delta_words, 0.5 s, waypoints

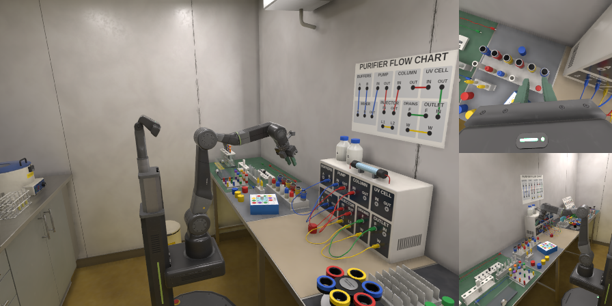R 329 417 1449, 42 85 33, 65 -2 -76, 26. Base. Camera 683, -1 23 97, 100 4 0

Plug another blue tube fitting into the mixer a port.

R left 95 down 1 away 177 ccw 25 tipright 2 B500500500
